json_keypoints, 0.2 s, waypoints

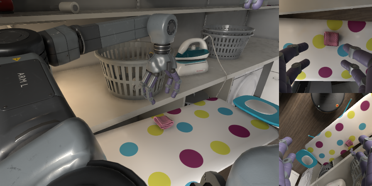R 449 -53 465, 0 0 -100, 0 100 0, 151, tips 22 -87 176, 22 87 176, -22 87 176, -22 -87 176. L 630 223 126, 1 -2 -100, 63 -78 2, 80, tips 22 49 176, 22 -49 176, -22 -49 176, -22 49 176. Camera 15 187 464, 86 17 -47, 19 -98 -1
{"right": {"points": [449.0, -52.6, 584.8, 448.9, -138.3, 464.8, 448.9, 33.0, 464.9], "thumb": [22.1, -87.4, 176.0], "index": [22.1, 87.2, 176.1], "middle": [-22.1, 87.2, 176.1], "ring": [-22.1, -87.2, 176.1]}, "left": {"points": [628.4, 224.9, 246.4, 661.4, 184.0, 127.6, 598.9, 261.5, 125.3], "thumb": [22.0, 49.4, 176.0], "index": [22.1, -49.4, 175.9], "middle": [-22.1, -48.9, 176.0], "ring": [-22.1, 49.1, 175.6]}}

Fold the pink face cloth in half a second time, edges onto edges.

{"right": {"points": [449.3, -52.6, 584.8, 449.3, -138.2, 464.7, 449.3, 33.1, 464.8]}, "left": {"points": [626.6, 225.6, 255.1, 658.1, 186.8, 135.1, 595.2, 264.8, 135.2], "thumb": [22.0, 49.4, 175.9], "index": [22.1, -49.4, 175.7], "middle": [-22.1, -49.2, 175.9]}}
